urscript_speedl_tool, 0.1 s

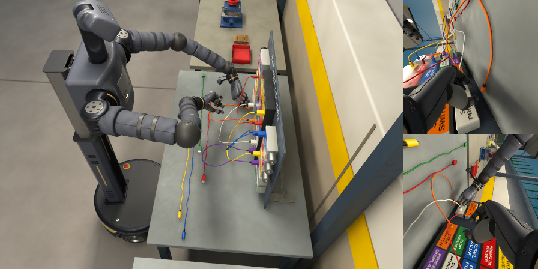R 94 1078 1017, 82 57 -7, 8 0 100, 10, tips 15 29 124, 15 65 125, 7 43 74, -10 40 66, -21 39 60. L 248 1216 1193, 77 57 -28, 34 0 94, 13, tips 15 -27 124, 16 -66 126, 6 -44 74, -10 -40 66, -22 -39 60. Base. Camera 1260, 0 78 62, 100 0 0

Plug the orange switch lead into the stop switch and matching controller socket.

speedl(in_tool([0.000, 0.000, 0.000, 0.00, 0.00, 0.00]), a=5) # right
rq_move(229) # right
set_thumb([0.000, 0.000, 0.000]) # right
set_index([0.000, 0.000, 0.000]) # right
set_middle([0.000, 0.000, 0.000]) # right
set_ring([0.000, 0.000, 0.000]) # right
set_little([0.000, 0.000, 0.000]) # right
speedl(in_tool([0.070, 0.001, 0.043, 0.00, 0.00, 0.00]), a=5) # left
rq_move(222) # left
set_thumb([0.000, 0.000, 0.000]) # left
set_index([0.000, 0.000, 0.000]) # left
set_middle([0.000, 0.000, 0.000]) # left
set_ring([0.000, 0.000, 0.000]) # left
set_little([0.000, 0.000, 0.000]) # left
set_base([0.000, 0.000, 0.00])
